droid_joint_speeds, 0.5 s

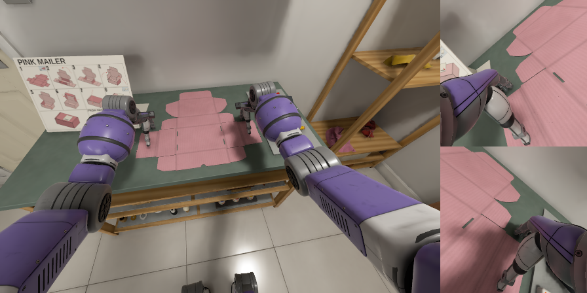R joints 74 11 -16 57 14 -71 6, 676 -207 772, -14 -3 -99, 99 1 -14, 96, tips 15 -12 123, 21 106 124, 4 107 125, -13 107 122. L joints 73 12 -15 58 14 -71 7, 671 224 772, -14 3 -99, -99 -1 14, 96, tips 15 12 123, 21 -106 124, 4 -107 125, -13 -107 122. Torso joints 395. Base. Head -9 52. Camera 173 -11 1268, 61 -9 -78, -15 -99 0

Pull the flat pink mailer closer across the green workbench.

[-0.35, 0.10, 0.04, 0.60, 0.00, -0.23, 0.09, 0.00, 0.000, 0.000, 0.000, 0.000, 0.000, 0.000, 0.000, 0.000, 0.000, 0.000, 0.000, 0.000, -0.35, 0.10, 0.04, 0.61, 0.01, -0.25, 0.10, 0.00, 0.000, 0.000, 0.000, 0.000, 0.000, 0.000, 0.000, 0.000, 0.000, 0.000, 0.000, 0.000, 0.000, 0.000, 0.000, 0.000, 0.00, 0.00]
